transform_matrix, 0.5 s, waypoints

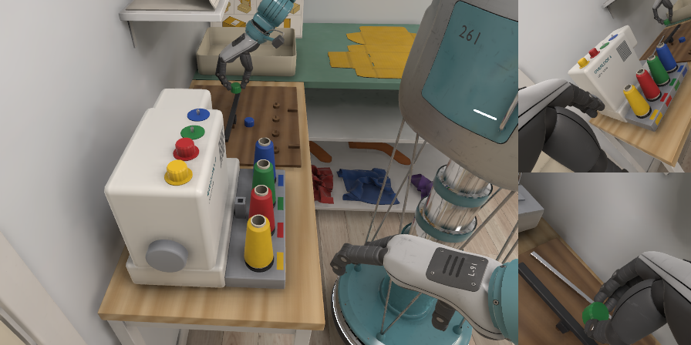R 405 -469 155, 0 -1 -100, 93 -37 1, 22, tips 15 28 124, 21 64 125, 4 65 125. L 497 237 254, -4 -27 -96, -52 83 -21, 96, tips 15 12 123, 21 -106 124, 4 -106 125. Base. Camera 722 368 624, -31 -68 -66, -91 42 0
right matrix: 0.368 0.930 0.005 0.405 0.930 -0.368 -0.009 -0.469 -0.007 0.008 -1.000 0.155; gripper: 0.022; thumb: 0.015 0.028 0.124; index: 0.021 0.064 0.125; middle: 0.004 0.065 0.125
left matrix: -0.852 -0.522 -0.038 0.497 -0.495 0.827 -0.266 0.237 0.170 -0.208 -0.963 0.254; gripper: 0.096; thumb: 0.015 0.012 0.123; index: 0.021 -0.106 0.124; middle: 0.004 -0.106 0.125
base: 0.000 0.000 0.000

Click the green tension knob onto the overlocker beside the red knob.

right matrix: 0.195 0.981 0.001 0.458 0.981 -0.195 -0.009 -0.304 -0.009 0.003 -1.000 0.244; gripper: 0.007; thumb: 0.016 0.046 0.118; index: 0.021 0.053 0.122; middle: 0.004 0.059 0.122
left matrix: -0.852 -0.522 -0.037 0.497 -0.495 0.827 -0.266 0.237 0.170 -0.208 -0.963 0.254
